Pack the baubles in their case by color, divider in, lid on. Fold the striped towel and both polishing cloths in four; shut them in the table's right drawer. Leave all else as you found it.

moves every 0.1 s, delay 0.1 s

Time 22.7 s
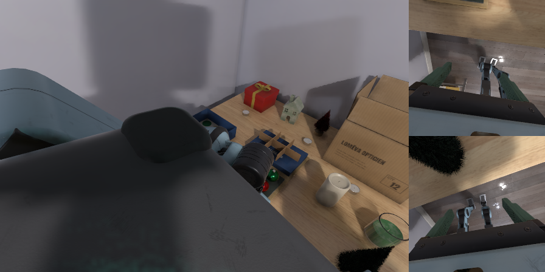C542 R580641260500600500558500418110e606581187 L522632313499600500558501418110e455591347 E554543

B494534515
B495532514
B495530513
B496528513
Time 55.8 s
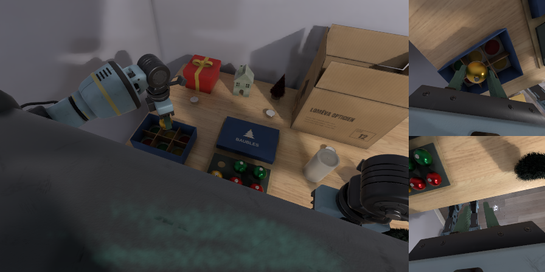C554 R565619275500600500594500465030e630566235 L463637365500600500541500409047e405584315 E521554

L500500500
hold
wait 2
L500510500
L500520500
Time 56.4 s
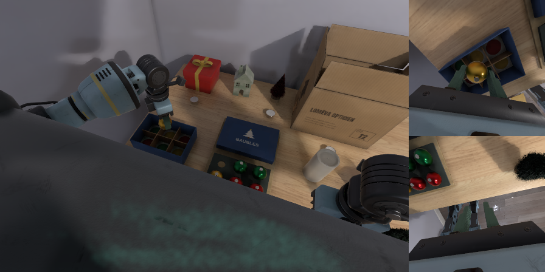C554 R565619275500600500594500465030e630566235 L463638365500600500541500409047e406585314 E521555

L500523499
L500519500
L500515501
L500512500
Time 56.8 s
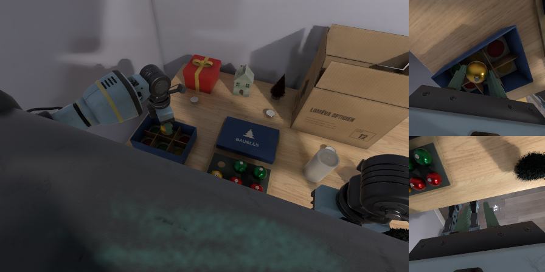C554 R565619275500600500594500465030e630566235 L462647365500600500541500409047e407588313 E521554

L500509499
L500507499
L500504500
hold
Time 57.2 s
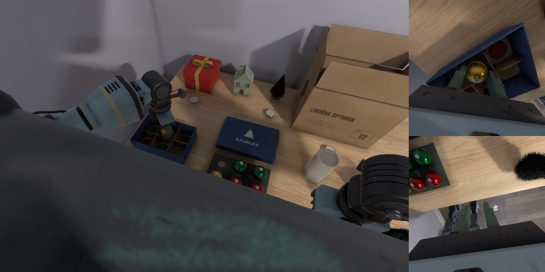C554 R565619275500600500594500465030e630566235 L462650365500600500541500409047e407589312 E521554

hold
L500500501500500500505
hold
hold
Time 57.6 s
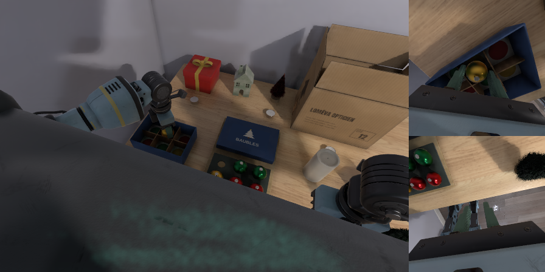C554 R565619275500600500594500465030e630566235 L462651365500600500541500409052e408589312 E521554

hold
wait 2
L500492500
L500484500
L500482500
